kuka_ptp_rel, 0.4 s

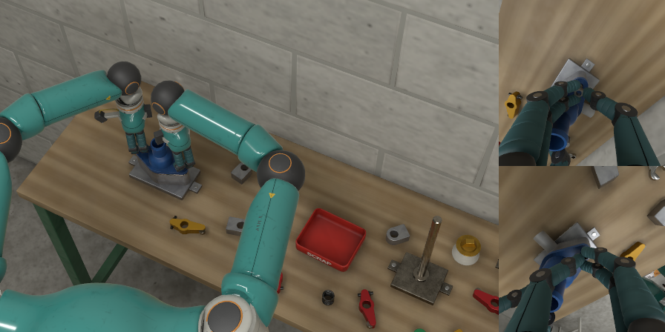R joints 112 40 -75 77 93 -90 -151, 567 -42 96, 0 0 -100, -84 -54 0, 0, tips 0 -5 144, 12 7 145, -12 4 144. L joints 125 37 -101 63 -66 78 59, 609 60 96, 0 0 -100, 98 18 0, 2, tips 0 9 144, 12 -10 146, -12 -9 146. Torso joints 405. Base. Camera -470 -373 1677, 55 9 -83, 11 -99 -4

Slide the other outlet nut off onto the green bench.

R: PTP_REL {A1 0.31, A2 0.00, A3 0.15, A4 -0.06, A5 0.13, A6 -0.37, A7 -0.13}
R: SET_thumb({thumb_x 0.0, thumb_y 0.9, thumb_z -0.3})
R: SET_middle({middle_x 0.0, middle_y -1.1, middle_z -0.7})
L: PTP_REL {A1 0.24, A2 0.04, A3 0.13, A4 -0.14, A5 0.09, A6 0.33, A7 -0.08}
L: GRIP(0.0)
